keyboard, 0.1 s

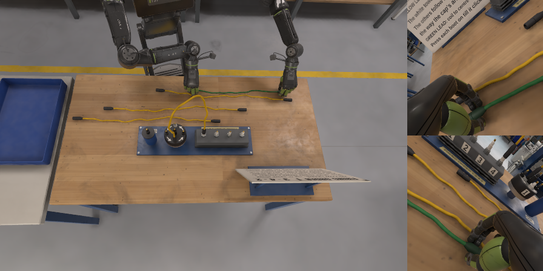R 14 1096 699, 1 100 0, 2 0 -100, 16, tips 15 31 125, 24 61 126, 6 62 126, -10 40 66, -21 39 60. L 482 1096 707, 1 100 -1, -2 1 100, 18, tips 15 -29 125, 24 -63 125, 6 -62 126, -10 -40 67, -21 -39 60. Base. Camera 1111, 5 93 37, 100 -6 0

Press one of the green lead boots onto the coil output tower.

R> x16 thumb 0 3 1 index 0 -3 0 middle 0 -3 1 L> x18 thumb 0 -1 0 index 0 3 0 middle 0 3 0
